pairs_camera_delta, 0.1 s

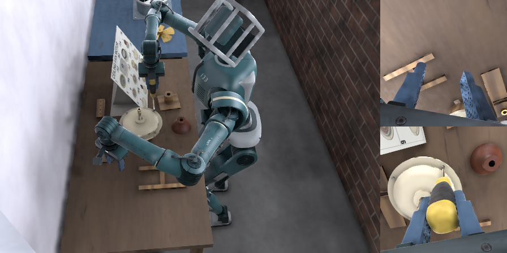R -170 -184 1593, -3 65 76, 99 -6 9, 29. L -276 138 1300, -3 64 77, -82 -45 34, 46. Base. Camera 1371, 3 -64 -76

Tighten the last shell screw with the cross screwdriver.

R: position x=+1 y=+0 z=+0 rotation rx=+1.2 ry=-17.9 rz=-20.8 grip=-29 | L: position x=+0 y=+0 z=+0 | base forward=+0 left=+0 turn_left=+0.0
